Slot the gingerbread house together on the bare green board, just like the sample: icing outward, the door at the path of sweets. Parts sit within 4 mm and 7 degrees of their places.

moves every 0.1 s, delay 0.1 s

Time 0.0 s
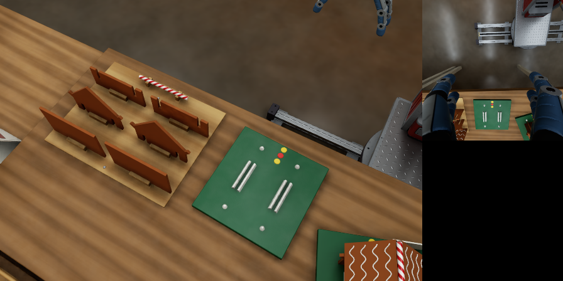C560 R577652424499600501586501449126t518426647i518574647m482574647r482426647e646532394

hold
R500502499
R499507498e498507496
R498514497e496515492
R496521492501500500500e494520489
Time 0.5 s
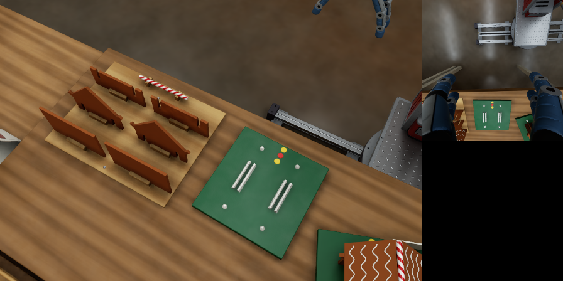C560 R576655423500600501586501449126t518426647i518574647m482574647r482426647e645535392

R494525488e491522488
R492525487e490522489
R493522489e492521490
R495519491e494520490
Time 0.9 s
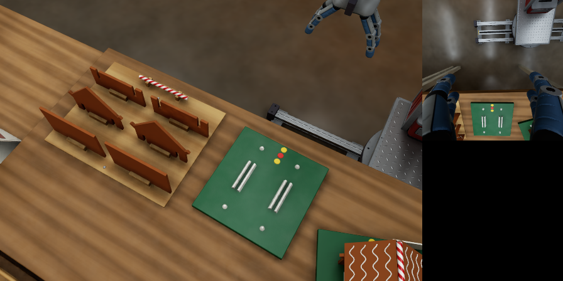C560 R573666418499600501586501449126t518426647i518574647m482574647r482426647e641545387

R495519491e495520490
R495519491e495520491
R495519492e495520492
R496520492e495520492
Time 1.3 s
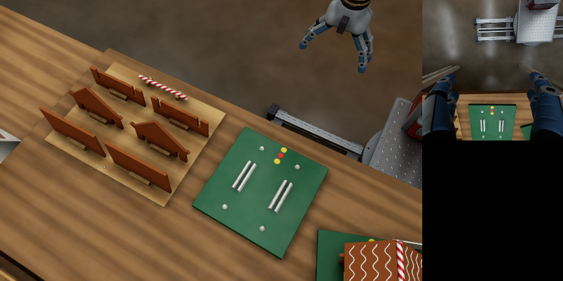C560 R571674414499600501586501449126t518426647i518574647m482574647r482426647e639553383

R496520493e496520492
R496520493e496521493
R497519493e497520493
R498515495e499519493
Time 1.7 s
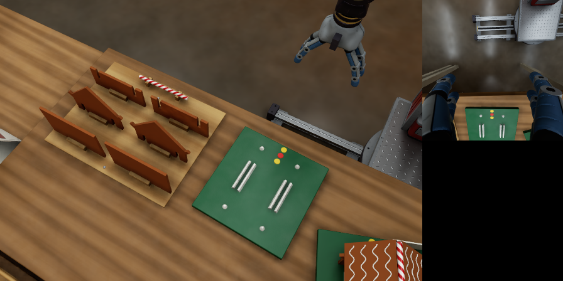C560 R569683411499600501586501449126t518426647i518574647m482574647r482426647e637562380

R498508498e501513495
R499502499
hold
hold
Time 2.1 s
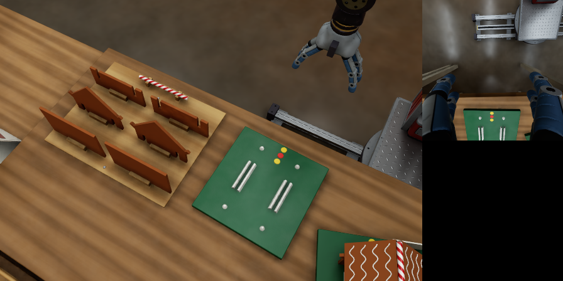C560 R569685410499600502586501449126t518426647i518574647m482574647r482426647e637565378

R500501500
hold
B500498500
B500491500
B500480500
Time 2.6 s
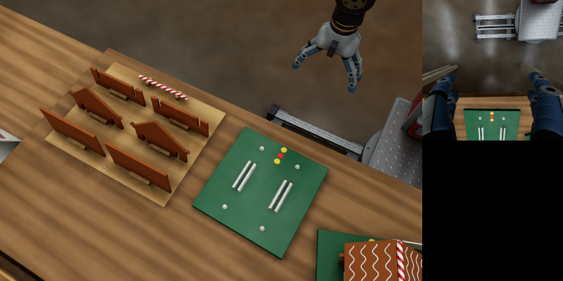C560 R568685411499600502586501449126t518426647i518574647m482574647r482426647e636565379

B500470500
B500461500
B500453500
B500446500
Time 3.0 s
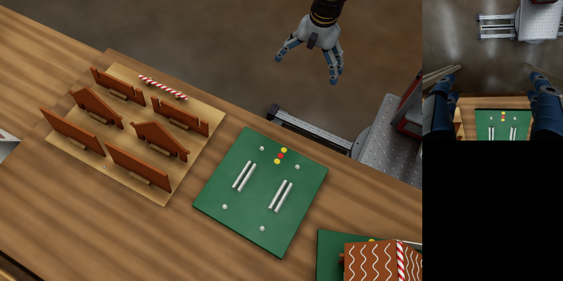C560 R554685419499600502586501449126t518426647i518574647m482574647r482426647e622565388

B500440500
B501436500
B501434500
B500433500
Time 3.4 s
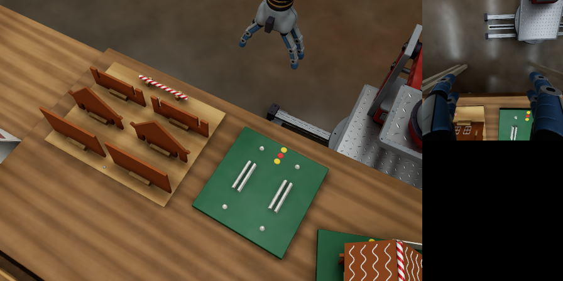C560 R530685433499600502586501449126t518426647i518574647m482574647r482426647e598565401

B500433500
B500436500
B500440501
B500445501
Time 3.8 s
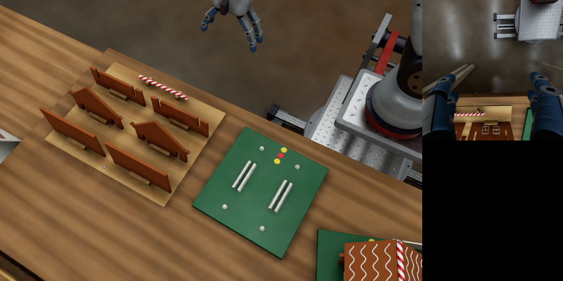C560 R508685446499600501586501449126t518426647i518574647m482574647r482426647e579565413

B500451500
B500459500
B500468500
B500478500
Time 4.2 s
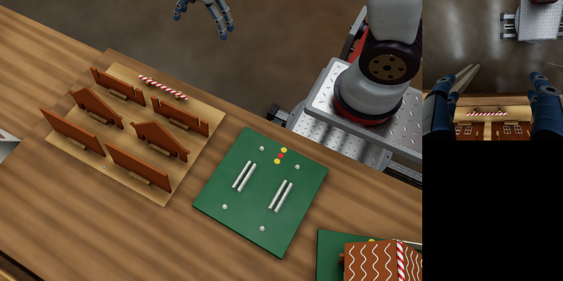C560 R491685456499600501586501449126t518426647i518574647m482574647r482426647e560565424

B500488500
hold
hold
hold
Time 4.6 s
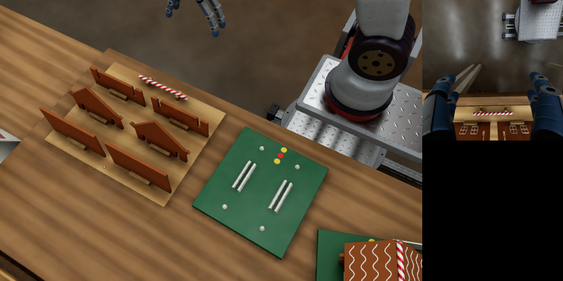C560 R487685458499600501586501449126t518426647i518574647m482574647r482426647e555565427

hold
hold
R499491499500501500500t500503500i500497500m500497500r500503500
R495483496500504500500t500506500i500494500m500494500r500506500
R480488485500516500500t500509500i500491500m500491500r500509500
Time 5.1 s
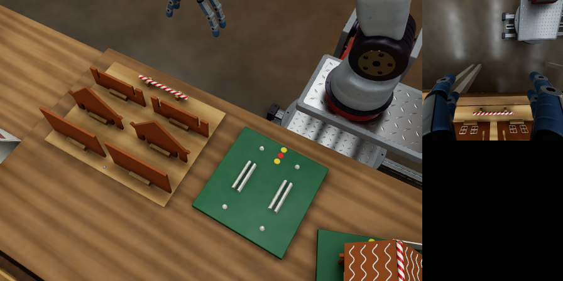C560 R487684458499600502585501448126t518427647i518573647m482573647r482427647e556565426

R464498473500530500500t500510500i500490500m500490500r500510500
R456505466500536500500t500509500i500490500m500490500r500510500
R456508465499537500500t500507500i500490500m500490500r500510500
R455510465499538501500t500505500i500489500m500489500r500511500
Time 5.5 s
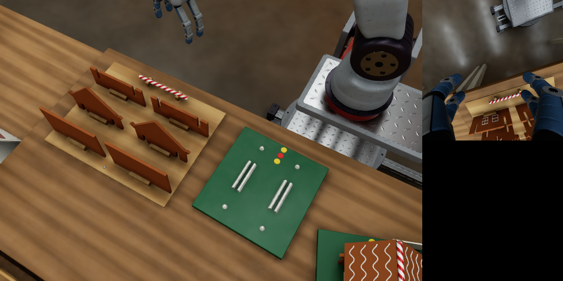C560 R471682446500600502555501416102t518441647i518559647m482559647r482441647e545570423

R455509465500538501500t500505500i500489500m500489500r500511500
R456509465500538500500t500506500i500489500m500489500r500511500
R456509466499538501500t500508500i500489500m500489500r500511500
R455510466499538501500t500508500i500489500m500489500r500511500
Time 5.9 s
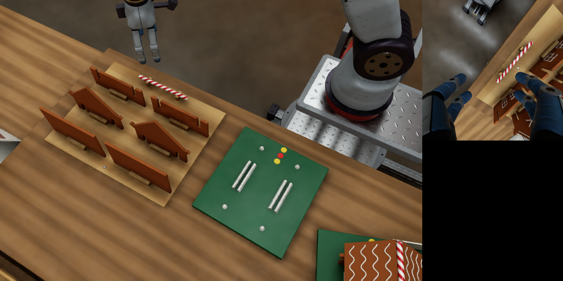C560 R453685433501600501507501400084t518447647i518547647m482547647r482453647e533576419

R457509467500536500500t500508500i500489500m500489500r500511500
R466507473500528500500t500509500i500489500m500489500r500511500
R478504482500519501500t500509500i500489500m500489500r500511500
R489502491499510501500t500509500i500488500m500488500r500512500
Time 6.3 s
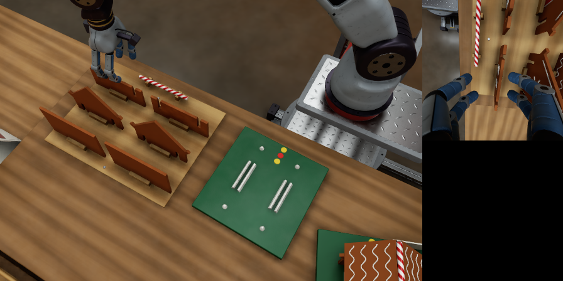C560 R434689419501600501454501411057t518459647i518532647m482532647r482468647e519588413

Rt500509500i500494500m500494500r500506500
Rt500510500i500494500m500494500r500506500
R500501501500500500500t500511500
Rt500506500
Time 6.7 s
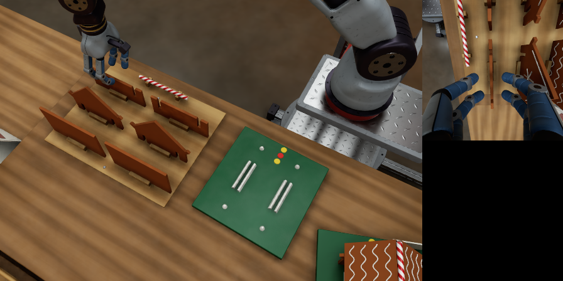C560 R432689417500600500449500414038t518470647i518524647m482524647r482476647e518589413

Rt500506500i500498500m500498500r500502500
R500505501t500506500i500496500m500496500r500504500
R500513502t500506500
R500522502t500506498i500490497m500490497r500510497
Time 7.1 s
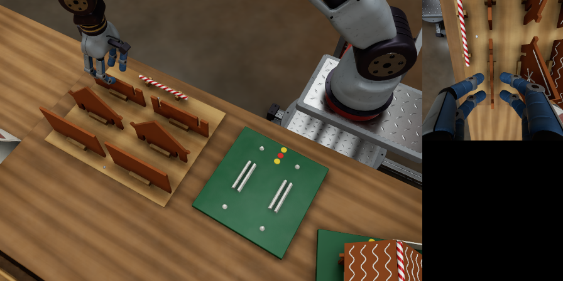C560 R432690418500600500449500414025t518479647i518520647m482520647r482480647e518589413

R500527502t500502500i500498500m500498500r500502500
R500525501i500501500m500501500r500499500
R500519500
R500511500
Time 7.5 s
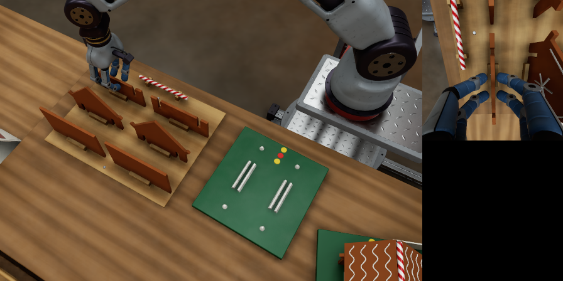C560 R432702419500600500449500414017t518483647i518516646m482516646r482484646e514594414

hold
R500500500
hold
Rt500502500i500499500m500499500r500501500
Rt500506500i500496500m500496500r500504500
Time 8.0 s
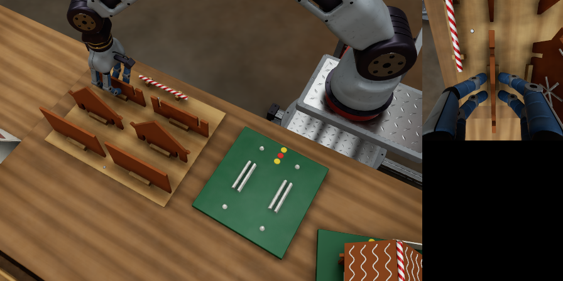C560 R432704418500600500449500414018t518483647i518517647m482517647r482483647e513594414

Ri500495500m500495500r500505500
Rt500506500i500495500m500495500r500505500
Rt500506500i500495500m500495500r500505500
Rt500506500i500495500m500495500r500505500
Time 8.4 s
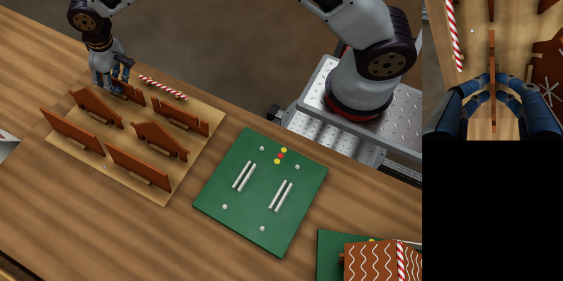C560 R432704418500600500449500414006t518490647i518512647m482512647r482488647e513594414

Rt500501499i500499500m500499500r500505500
Rr500505500
Rt500510496i500489496m500489496r500509496
Rt500518492i500477489m500477489r500519489
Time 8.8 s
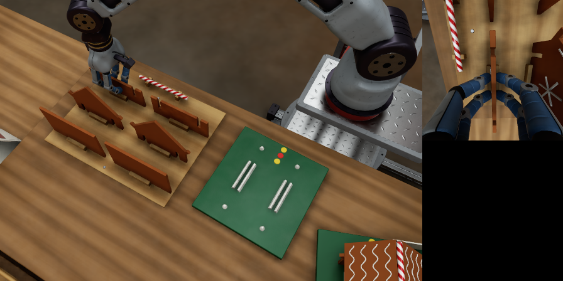C560 R432703418500600500449500414005t518491647i518512647m482512647r482492647e513594414

Rt500524487i500467480m500467480r500529481
Rt500523487i500466479m500467480r500529481
hold
Ri500467480
hold
R500499500
R500492500
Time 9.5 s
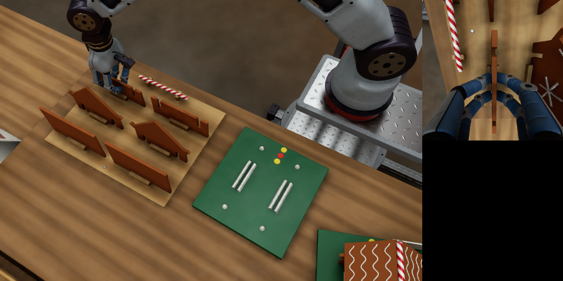C560 R432703418501600500449500414001t518494647i518511647m482510646r482493646e513594414

R500482500
R500468500
R501456499
R507450495500497500500
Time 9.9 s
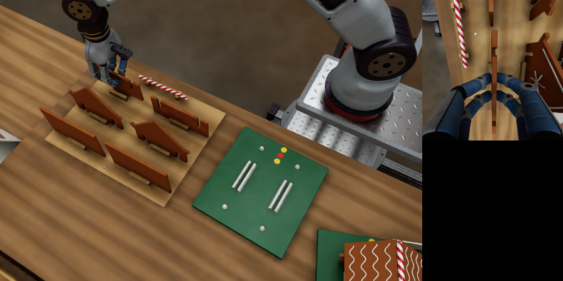C560 R432693418500600500449500414001t518494647i518511647m482510646r482493646e516591413

R514451489500493500500
R524458481500487500500
R533467474500482500500
R540477468500479500500
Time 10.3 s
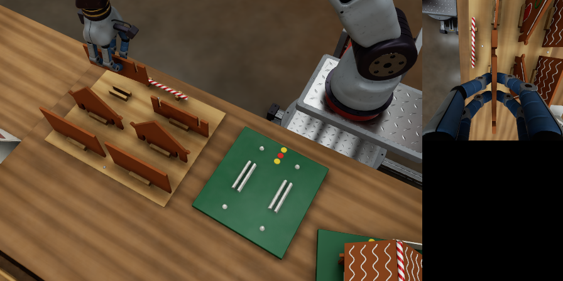C560 R442672410499600500466500406001t518494647i518511647m482510646r482493646e531577409

R544484466500477499500
R547489464501476499500
R547490464501475499500
R547490464500475499500
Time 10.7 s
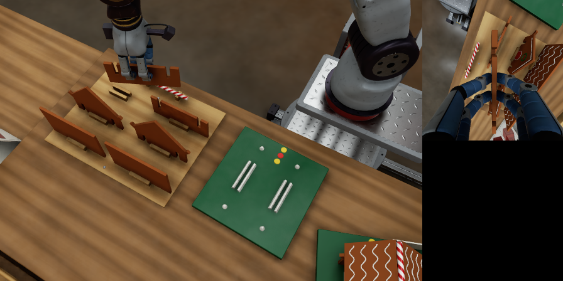C560 R462667394499600501502501400001t518494647i518511647m482510646r482493646e548567403

R547490464500476499500
R547490464500476499500
R546491464500475499500
R546491464500475499500
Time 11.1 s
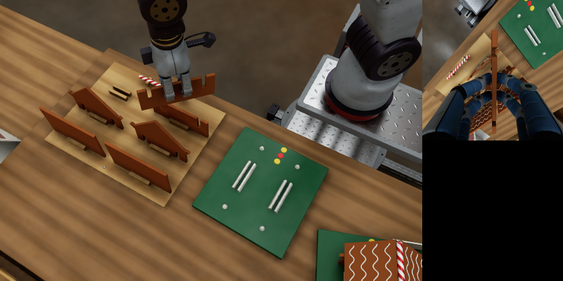C560 R480663380499600502534502406001t518494647i518511647m482510646r482493646e561562401

R546490463500476499500
R547491464500476499500
R546494464500476499500
R542504467499478499500
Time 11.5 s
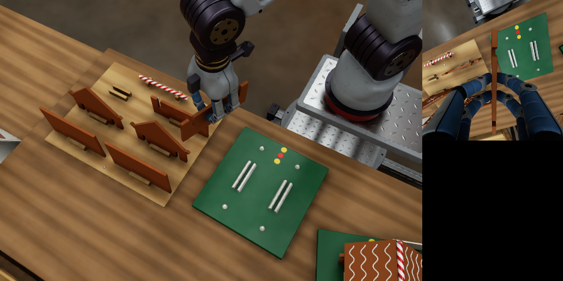C560 R500659364499600503566503425001t518494647i518511647m482510646r482493646e576558400

R537517471499481498500
R527529479500486498500
R516538487500491499500
R507542494
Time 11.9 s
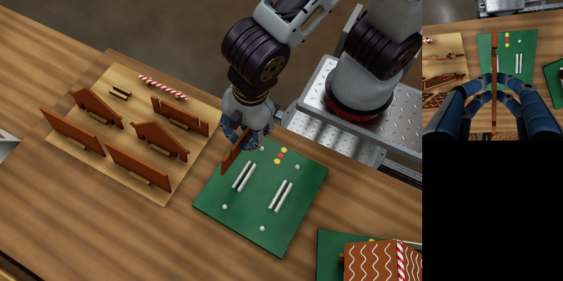C560 R515671352500600503584502445001t518494647i518511647m482510646r482493646e579558398

R503542498
R501542500
R500541500t500522488i500466479
R500533500
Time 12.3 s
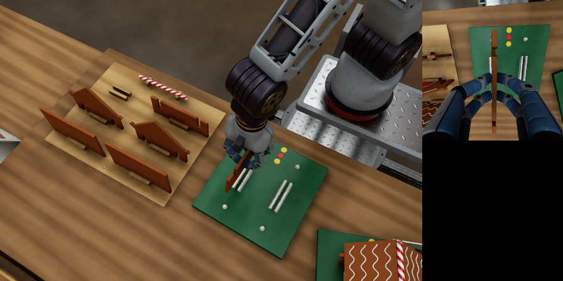C560 R515689352500600502584501446001t518494647i518511647m482510646r482493646e569561390

R500523501
R500512500
hold
R500500500
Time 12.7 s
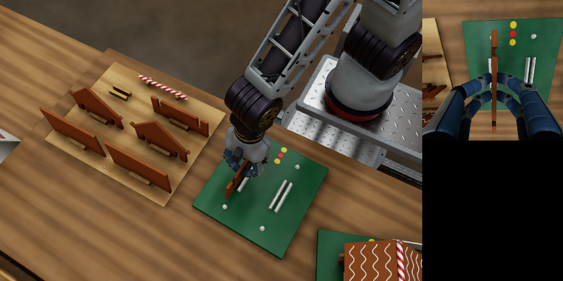C560 R515696352500600502584501446001t518494647i518511647m482510646r482493646e565563387

hold
R500500500500499500500
R500502500
R499505500499499499500
R499508501499499498500
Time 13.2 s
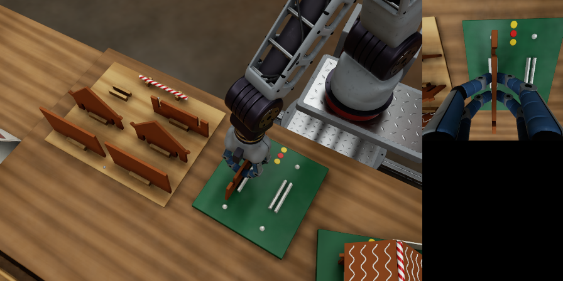C560 R515697352500600502585500447001t518494647i518511647m482510646r482493646e564563387

R499510501499499497500
R499511500
R499510500
R500507500500499500500
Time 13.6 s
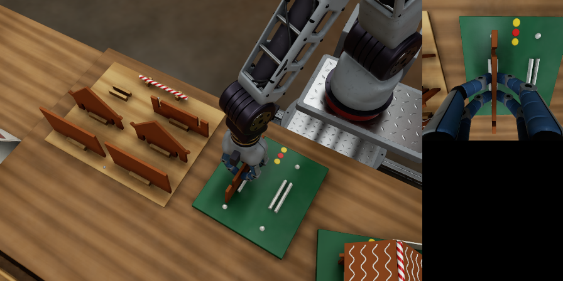C560 R515702352503600501585498447000t518494647i518510647m482510646r482493646e560565385

R500504500
R500502500500500500500
hold
hold
R500501500t500513494i500478489m500479490r500518491
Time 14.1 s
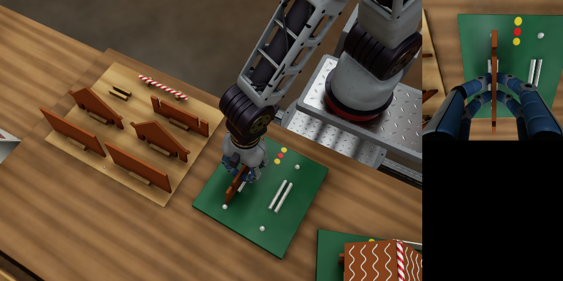C560 R515703352503600501585498448001t519494647i518511647m482510646r482493646e560565384

Rt500502499i500496499m500496499r500503499
Rt500499500i500501500m500501500r500499500
R500502500
Rt500500499
Rt500499500i500500499m500500499r500500499
R500500500t500496500i500503500m500503500r500496500
R500497500t500490500i500508500m500508500r500491500
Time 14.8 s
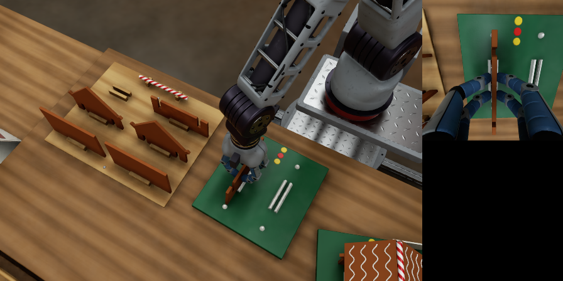C560 R515703352503600501585498448006t518491647i518513647m482512647r482491646e559565384

R500489500t500488500i500510500m500511500r500488501
R499479500500501500500i500507500m500507500r500492501
R497466503500504500500t500497500i500502500m500503500
R492460509500509500500
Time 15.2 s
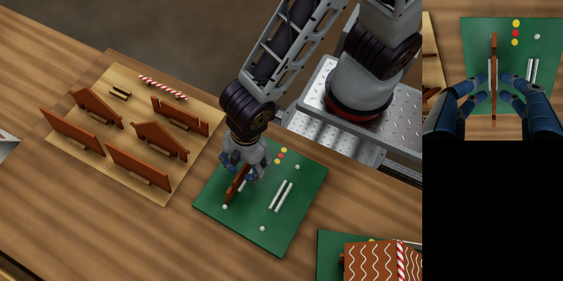C560 R515696352503600501585498447027t518479647i518522647m482522647r482480647e565562389

R480473520501521501500m500499500
R470492529502533501500
R465501534501538500500
R465502535501539501500
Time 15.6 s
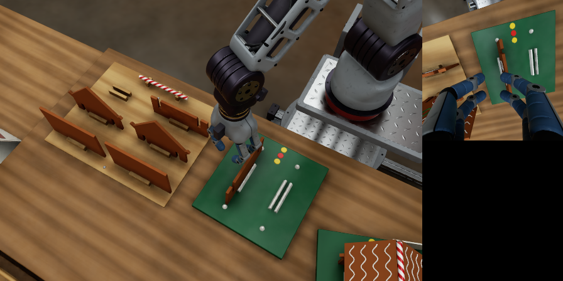C560 R505687362502600501559499420026t518479647i518521647m482521647r482480647e564562394

R465502535501538501500
R466502534501538501500
R465502534501539502500
R465502534501538502500
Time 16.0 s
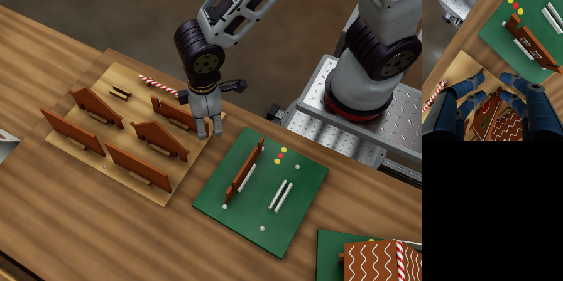C560 R490688377502600500504499400026t518479647i518521647m482521647r482480647e556564398

R466503535501538501500
R468506532501536501500
R480511521501523501500
R492515508501509501500
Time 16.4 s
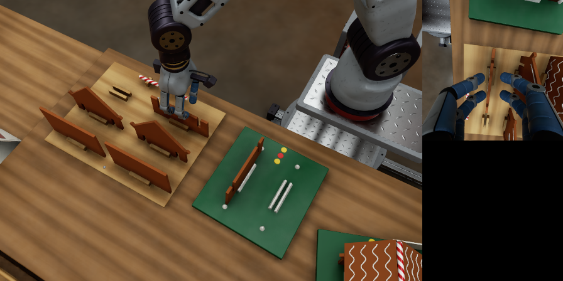C560 R476690392500600500452500412026t518479647i518521647m482521647r482480647e547568402

R498511501
R500504500500500500500
hold
hold
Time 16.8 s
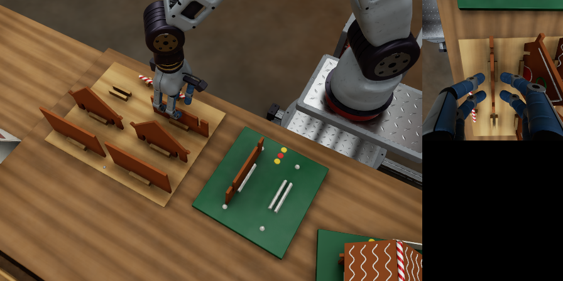C560 R475693393500600500449500414026t518479647i518521647m482521647r482480647e545569402

hold
hold
R500505500t500504500i500496500m500497500r500504500
R500510500t500506500i500494500m500495500r500506500
R500517500t500506500m500495500
